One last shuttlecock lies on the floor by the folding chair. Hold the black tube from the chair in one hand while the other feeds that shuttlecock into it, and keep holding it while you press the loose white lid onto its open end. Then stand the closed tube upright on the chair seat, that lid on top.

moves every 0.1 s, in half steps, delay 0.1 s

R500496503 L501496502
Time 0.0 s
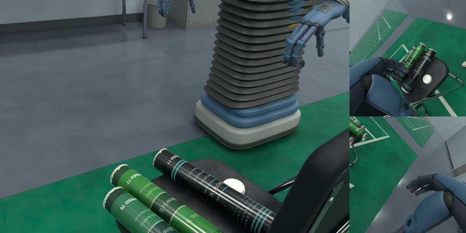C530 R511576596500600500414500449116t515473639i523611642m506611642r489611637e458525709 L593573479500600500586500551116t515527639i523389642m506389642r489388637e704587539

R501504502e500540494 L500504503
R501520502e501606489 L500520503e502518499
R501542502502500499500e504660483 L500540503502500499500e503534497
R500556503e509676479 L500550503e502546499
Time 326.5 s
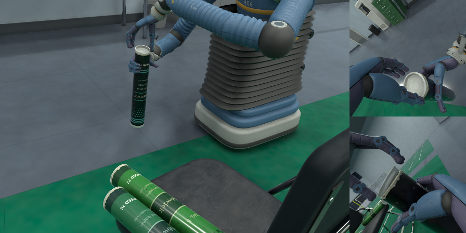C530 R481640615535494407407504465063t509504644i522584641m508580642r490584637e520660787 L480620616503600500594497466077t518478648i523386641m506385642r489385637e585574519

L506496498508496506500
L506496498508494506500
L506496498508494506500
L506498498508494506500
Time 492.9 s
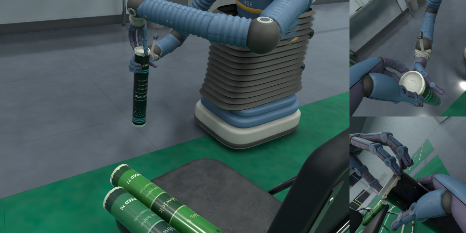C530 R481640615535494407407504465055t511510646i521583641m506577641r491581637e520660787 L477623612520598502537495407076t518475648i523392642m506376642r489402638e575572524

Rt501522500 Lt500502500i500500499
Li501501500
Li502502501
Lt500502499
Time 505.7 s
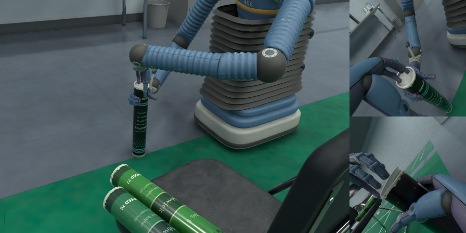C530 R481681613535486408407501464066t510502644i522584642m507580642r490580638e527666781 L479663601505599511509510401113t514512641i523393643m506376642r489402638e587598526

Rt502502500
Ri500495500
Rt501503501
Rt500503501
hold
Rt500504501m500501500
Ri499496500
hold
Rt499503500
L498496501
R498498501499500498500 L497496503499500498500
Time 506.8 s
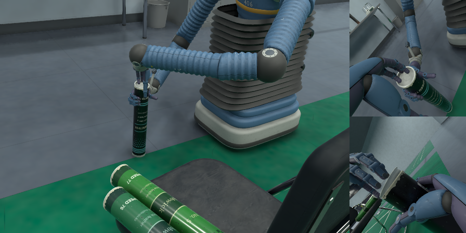C530 R481681614535486408407501464069t511499643i522584642m506582642r490580638e527666781 L479663601505599510509510401113t514512641i523393643m506376642r489402638e587598526

R496498501 L495496504497500497500
R496498501 L494496505497500497500e482494507
R497498503500500497500 L494496505497498497500
R497498503t501504501 L494494505
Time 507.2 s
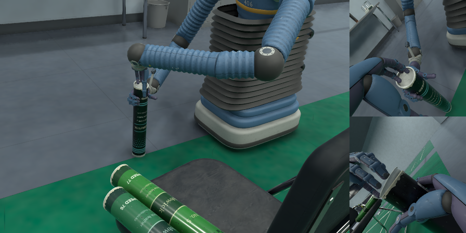C530 R480681614535485408407502464069t511498643i522584642m506582642r490580638e527666781 L478663602507599509510508401113t514512641i523393643m506376642r489402638e584597527

R497498500 L495496504497500497500
R497498500499500498500 L497496503
L497496503
hold
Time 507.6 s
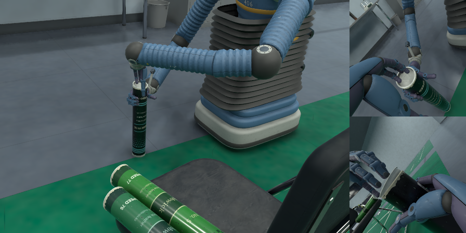C530 R479681614535485408407502464069t512499643i522584642m506582642r490580638e526666781 L477663602509599508510507401113t514512641i523393643m506376642r489402638e582596527

hold
hold
L501498502500498500500
L503498503500494500500
L505498503500490500500
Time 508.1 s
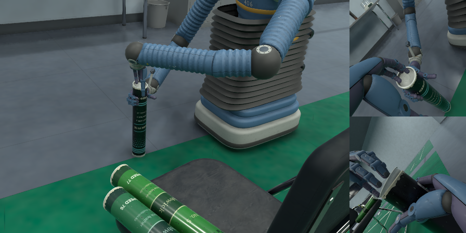C530 R479681614535484408407502464069t512499643i522584642m506582642r490580638e526666781 L477663603509599508511507401113t514512641i523393643m506376642r489402638e582596528

L507498505498488501500
L507498505498486501500
L508498506500486500500
L507498505500486500500
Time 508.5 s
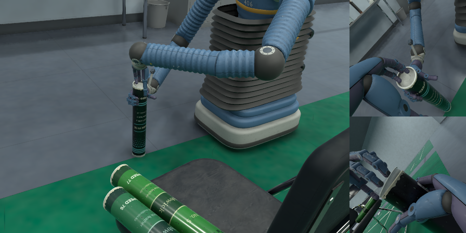C530 R479681614535484408407502464069t512499643i522584642m506582642r490580638e526666781 L478663604508599508521506402113t514512641i523393643m506376642r489402638e585596526

L505498506500486500500
L507498508500486500500
L507500505500486500500e510500494
L505502503501488502500e509500495
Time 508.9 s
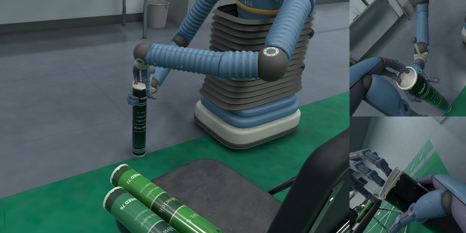C530 R479681614535484408407502464069t512499643i522584642m506582642r490580638e526666781 L479664605508599509531506405113t514512641i523393643m506376642r489402638e588596525

L504504505501492502500
L503506503500496500500
L501506502
L500506500
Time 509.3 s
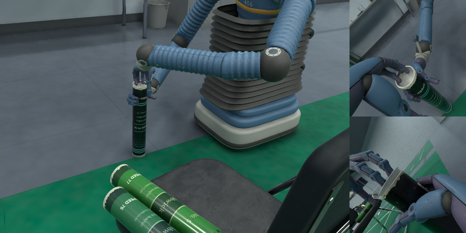C530 R479681614535484408407503464069t512499643i522584642m506582642r490580638e526666781 L480665606507599510536507407112t514512641i523393643m506376642r489402638e589596524

L503504500
Lr500500499
L501500502m499500501
L500500500
hold
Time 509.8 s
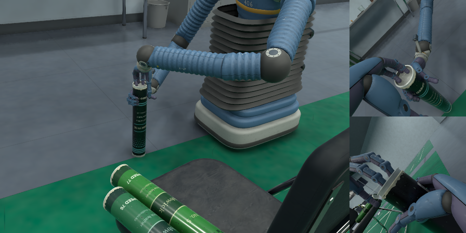C530 R479681614535484408407503464069t512499643i522584642m506582642r490580638e526666781 L480666606507599510536507407113t514512641i523393643m506376642r489402637e590597524

Lm499500501
hold
Lm499501501
hold
L503498500m500502500
L503498497m500502499
